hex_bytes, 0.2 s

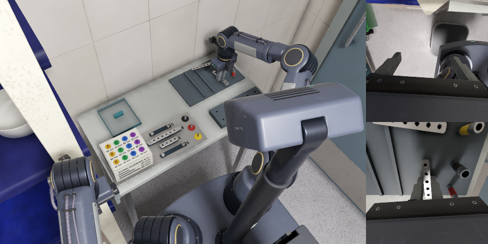R 205 1055 923, 0 100 0, 78 0 63, 15. L -194 820 253, 0 100 0, 86 0 52, 110. Base. Camera 1944, 3 84 54, 100 -4 0

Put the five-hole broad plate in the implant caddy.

7C864C77A7FF802661FFC800800800800800800000800800800
